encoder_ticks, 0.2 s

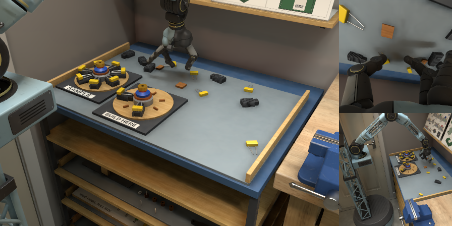R joints 20 49 9 93 -6 27 -104, 818 -166 83, 20 2 -98, -8 100 0, 45, tips 0 -35 176, 30 125 157, 0 33 178, -30 123 159. Torso joints 659. Camera -413 -760 718, 75 39 -54, 46 -89 0
2276,2605,2151,3109,1975,2356,865,45,0,-35,176,30,125,157,0,33,178,-30,123,159,659

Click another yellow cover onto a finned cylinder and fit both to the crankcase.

2360,2668,2250,3012,1930,2399,686,46,0,-36,175,30,125,157,0,33,178,-30,125,156,658
